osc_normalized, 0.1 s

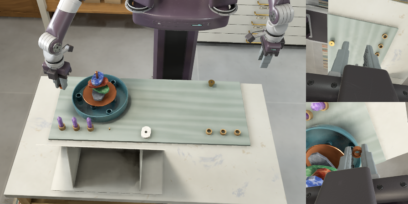R 446 -487 911, 1 -2 -100, -26 -96 2, 19. L 394 307 1032, -1 0 -100, 100 1 -1, 31. Base. Camera 1348 -105 1972, -62 -1 -79, -3 100 2

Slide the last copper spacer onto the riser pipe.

[-0.035, 0.120, 0.088, 0.000, 0.000, 0.000, 1.00, 0.000, 0.000, 0.000, 0.000, 0.000, 0.000, 0.34, 0.000, 0.000, 0.000]
